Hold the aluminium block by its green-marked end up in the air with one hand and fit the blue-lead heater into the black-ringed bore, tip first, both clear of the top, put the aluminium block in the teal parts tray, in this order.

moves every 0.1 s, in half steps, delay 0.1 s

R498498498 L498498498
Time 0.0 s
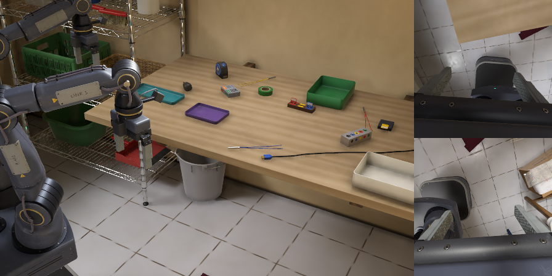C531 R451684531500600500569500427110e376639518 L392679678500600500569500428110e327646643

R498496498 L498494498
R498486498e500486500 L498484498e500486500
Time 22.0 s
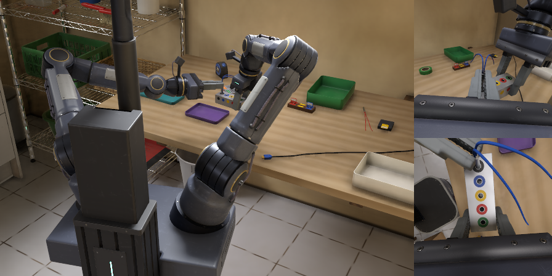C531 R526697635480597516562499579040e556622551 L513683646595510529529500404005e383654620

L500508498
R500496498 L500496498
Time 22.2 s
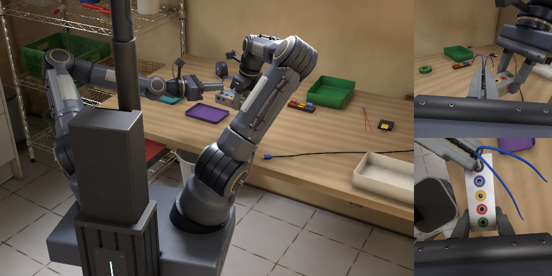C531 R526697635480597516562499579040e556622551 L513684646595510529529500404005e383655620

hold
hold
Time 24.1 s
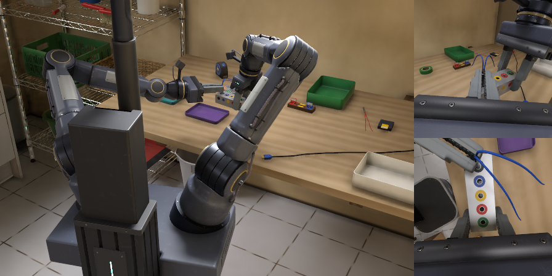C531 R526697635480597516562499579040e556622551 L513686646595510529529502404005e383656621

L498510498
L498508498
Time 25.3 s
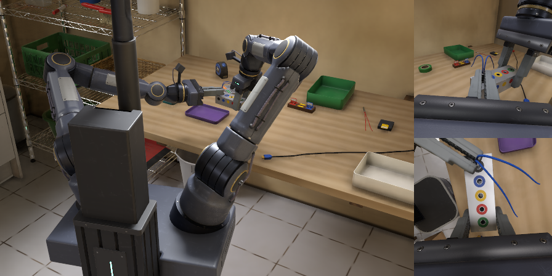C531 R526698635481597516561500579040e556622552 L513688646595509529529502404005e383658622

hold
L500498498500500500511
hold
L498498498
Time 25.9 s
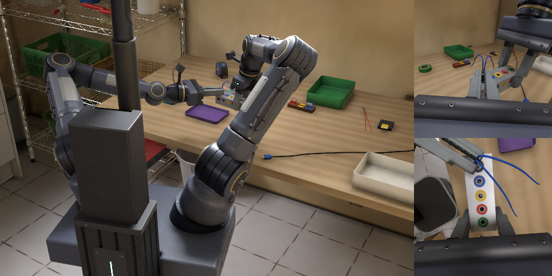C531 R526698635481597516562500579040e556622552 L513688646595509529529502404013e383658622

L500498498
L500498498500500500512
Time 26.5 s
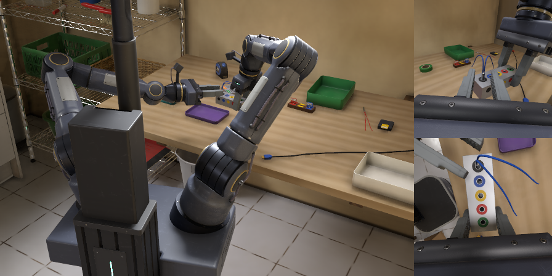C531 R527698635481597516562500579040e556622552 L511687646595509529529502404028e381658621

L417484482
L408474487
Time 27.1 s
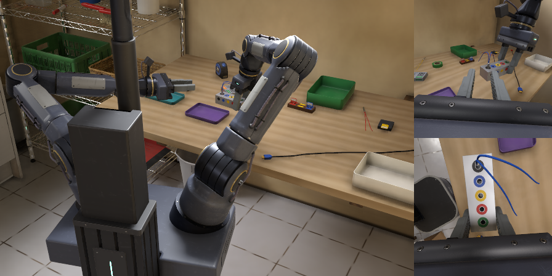C531 R526698635481597516562500579040e556622552 L487680643595510529529502404028e357661608

hold
hold
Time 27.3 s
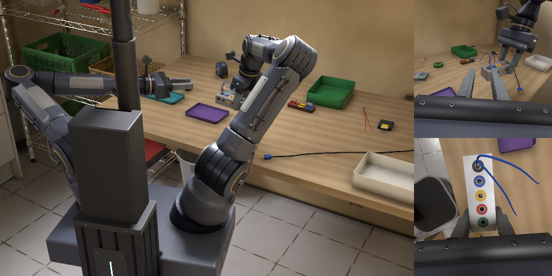C531 R526698635481597516562500579040e556622552 L487680644595510529529502404028e356663607

hold
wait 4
B500502500
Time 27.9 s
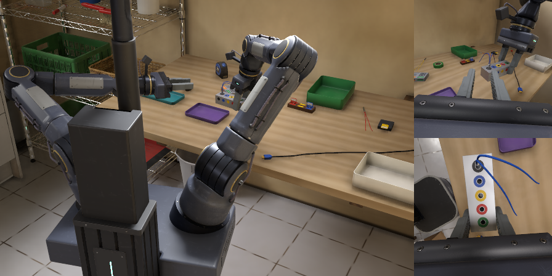C531 R526698635481597516562500579040e556622552 L487680644595510529529502404028e356663607

B500510501
B499522503
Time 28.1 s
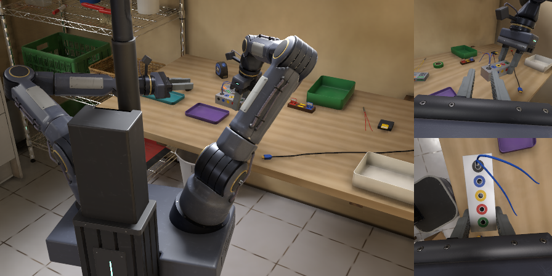C531 R526698635481597516562500579040e555622552 L486680644595510529529502404028e355663607

L494498499 B498534504
B498546506
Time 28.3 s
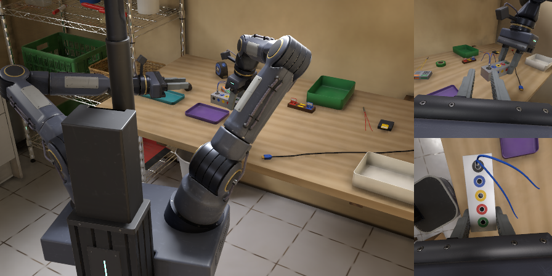C531 R520698637480597516561500579040e551622553 L480680645595510529529502404028e351663607

B497553507
B497558507
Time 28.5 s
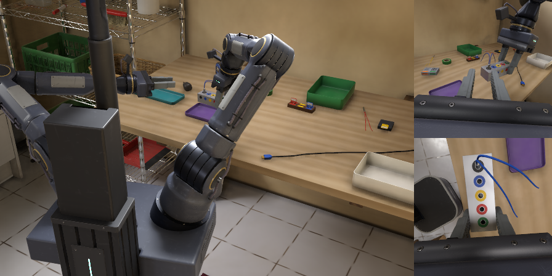C531 R504698640480597515560500580040e535622557 L464680648595510531531502405028e334663608

B497562508
B497565508
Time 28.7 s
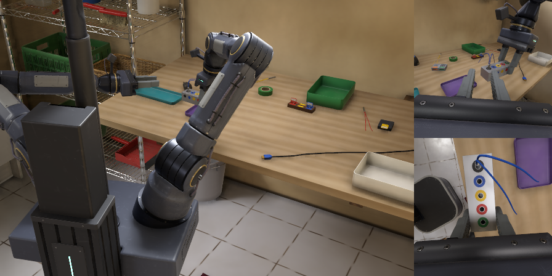C531 R494698642480597515559500580040e528622559 L454680650594510531531502405028e327663609

B497561508
B497559507
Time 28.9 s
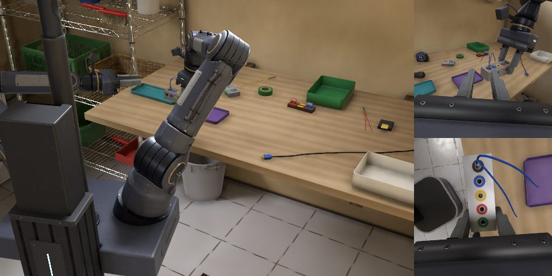C531 R478698645480597515558499581040e514622562 L438680652594510532532502405028e313663610

B497552507
B498543506
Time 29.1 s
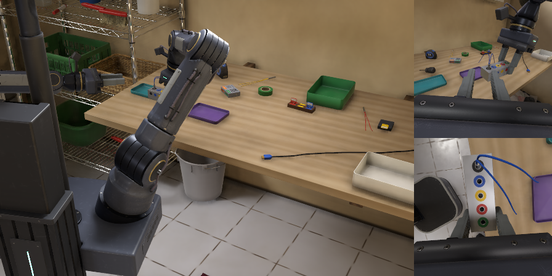C531 R464698648480597515558499582040e501622566 L424680654594509533533502406028e298663611

B499533504
B499520502
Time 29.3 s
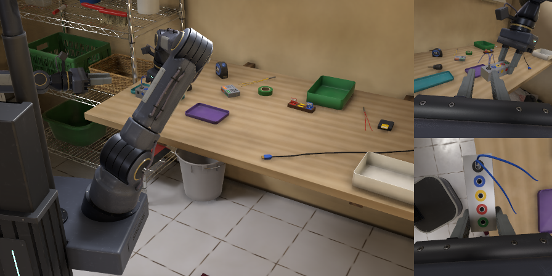C531 R454698650480597514557499582040e490622568 L414680656594509534534502406028e288663611

B500509501
B507504501
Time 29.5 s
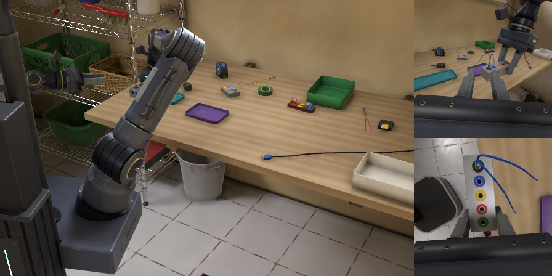C531 R450698650480597514557499582040e485622569 L410680656593509534534502406028e282662612

B518508503
B530514504
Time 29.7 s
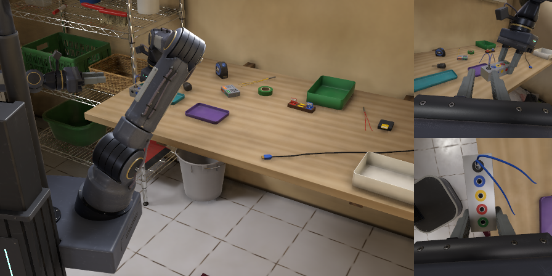C531 R451698652480597515557499582040e485622570 L410679658593510535535502406028e282662613

B541520506
B548523507
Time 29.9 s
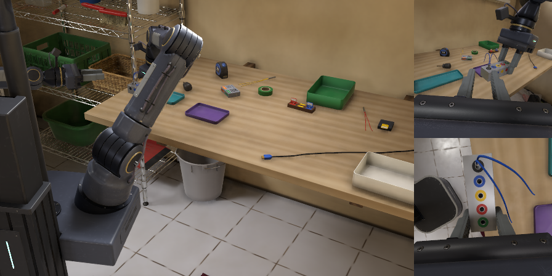C531 R447698661480597514556499583040e483622578 L407680667593510535535502407028e280663619

B553526507
L500498498 B554526507
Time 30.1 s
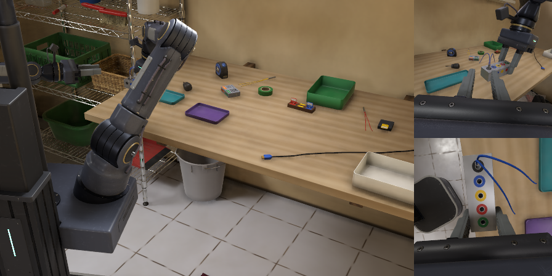C531 R441698677479597514555500584040e477622597 L401680682593510537537502407028e273663634

B552525508
B545522507
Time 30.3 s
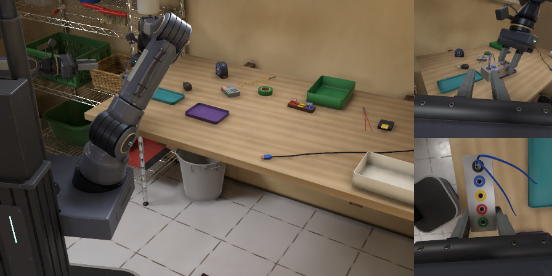C531 R435698691479597514554500584040e473622610 L395680695592510538538502407028e269663646

B537518505
B527513504
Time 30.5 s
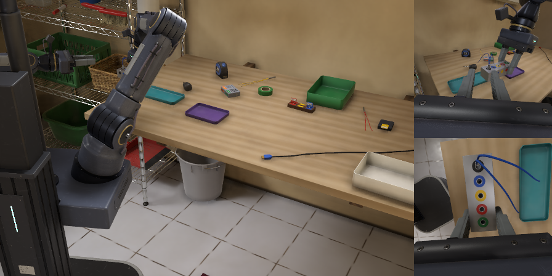C531 R432698698479597513553500585040e471622615 L392680702592509538538502408028e267663650

B513506502
hold
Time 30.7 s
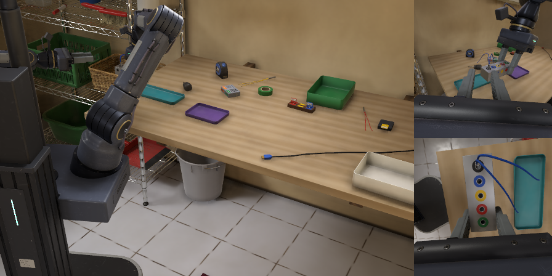C531 R430698704479597513553500585040e468622622 L389680708592509539539502408028e264662656

hold
hold
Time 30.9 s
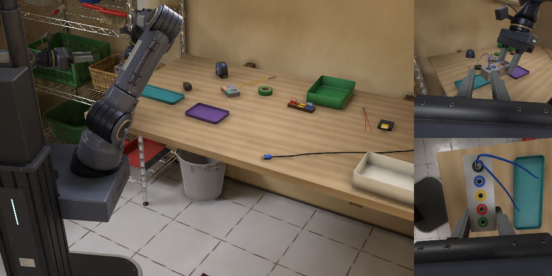C531 R430698703479597514553499585040e468622623 L390679707592509539539502408028e263662657

hold
hold
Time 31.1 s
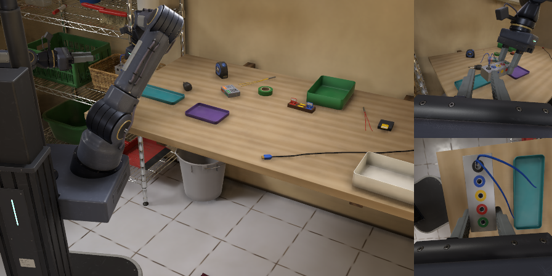C531 R430698703479597514553499585040e468622623 L390680707592510539539502408028e264662657

hold
hold
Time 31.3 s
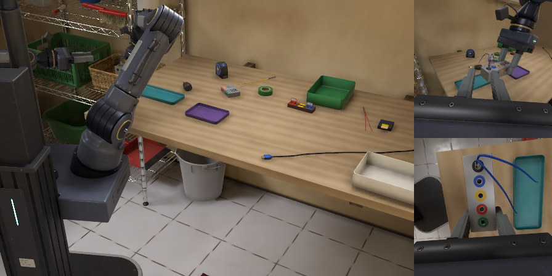C531 R430698703479597513553500585040e468622624 L390680708592510539539502408028e264663657

hold
hold
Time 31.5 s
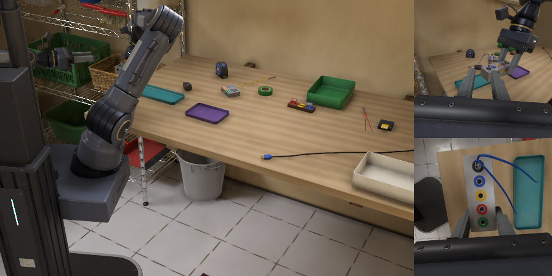C531 R430698703479597513553500585040e468622624 L390680707592510539539502408028e264663657

hold
R506502501
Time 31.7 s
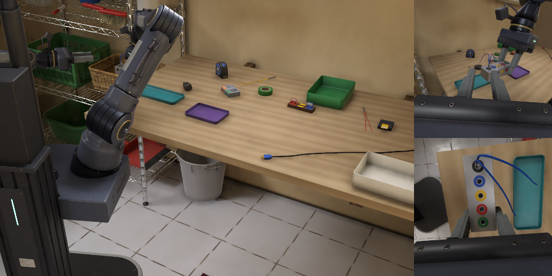C531 R430698703479597513553500585040e468622624 L390680707592510539539502408028e264663657

R515510506
R537530520
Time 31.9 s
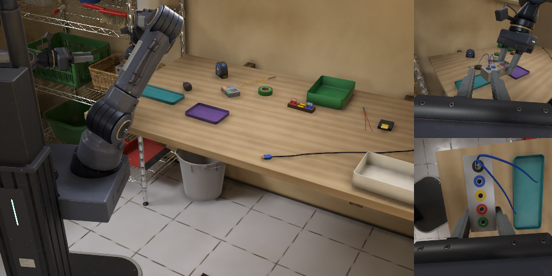C531 R432699704479597514553499585040e469623624 L390680707592510539539502408028e264663657

R560548533
R582560546500502502500
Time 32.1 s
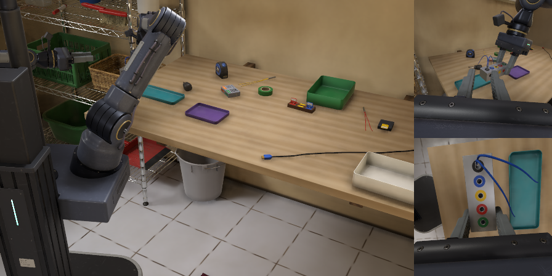C531 R436703707479597513553500585040e470624626 L390680707592509539539502408028e264662657

R595560555
R600548556502502500500
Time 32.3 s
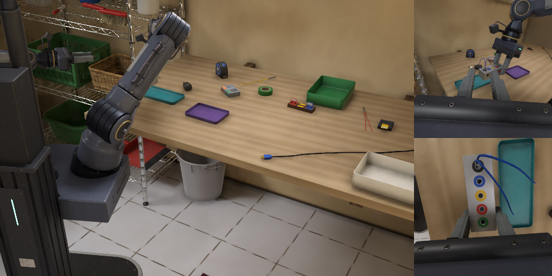C531 R446710713479597513553500585040e473629630 L390680707592510539539502408028e264662657

R591526551502502500500
R569510540
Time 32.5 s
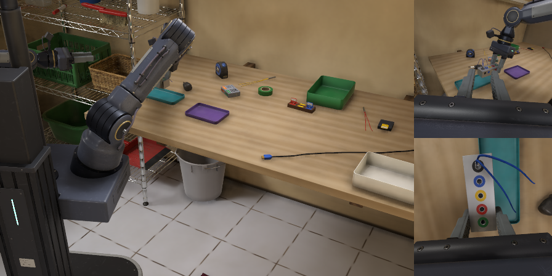C531 R456715719479597513554500584040e476636635 L390680708592510539539502408028e264662657

R543500525
R522494511
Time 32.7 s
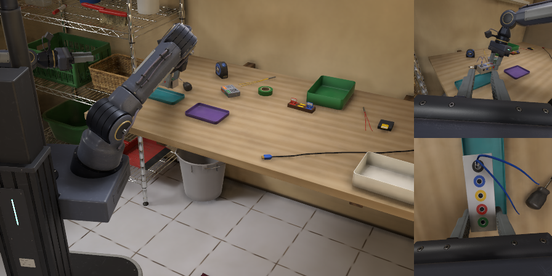C531 R463716723479597513554500584040e477641638 L390680707592510539539502408028e264662657

R506494503
hold
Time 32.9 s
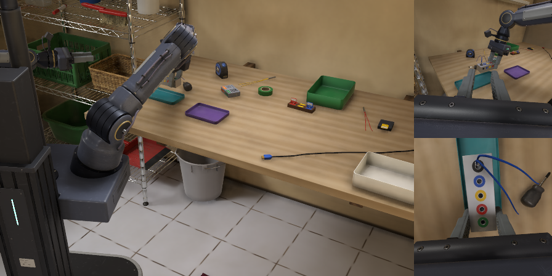C531 R465716724479597514554500584040e478642639 L390680707592510539539502408028e264662657

hold
hold
hold
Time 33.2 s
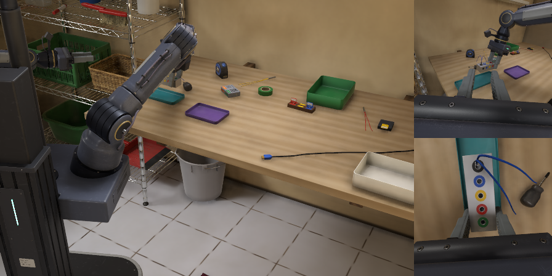C531 R465716724479597514554500584040e478642639 L390680707592510539539502408028e264662657

R498494498
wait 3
R492498503
R481500508
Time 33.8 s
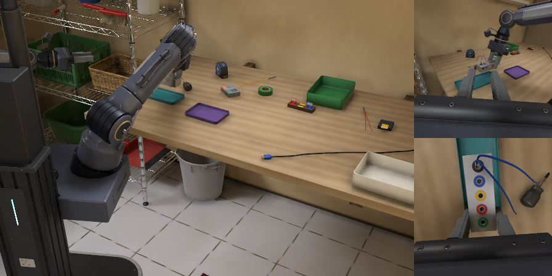C531 R465716724479597514554500584040e478642639 L390680707592510539539502408028e264662657

R464514519500502500500
R451532528
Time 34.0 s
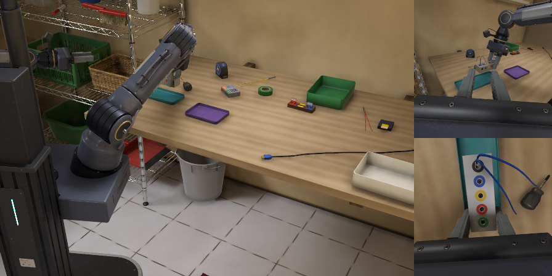C531 R462717726479597514554500584040e476643642 L390680707592510539539502408028e264662657

R453548526500502500500
R468554518
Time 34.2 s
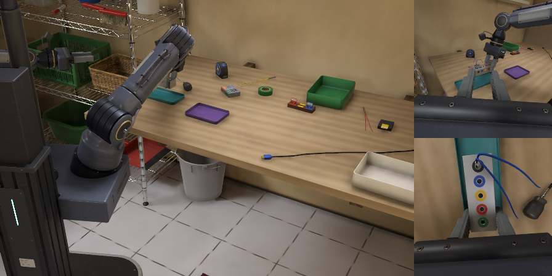C531 R458720728479597513555500584040e475644644 L390680707592510539539502408028e264662657

R485548508
R494536501e507526511
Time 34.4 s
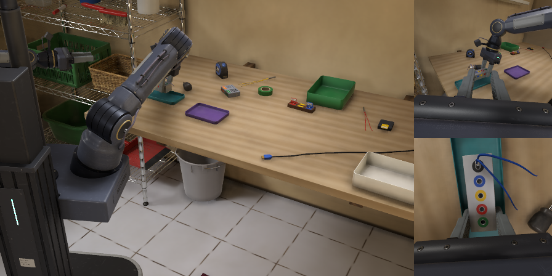C531 R454728731480597513555500583040e473649649 L390680708592510539539502408028e264662657

R500520498
R500506498
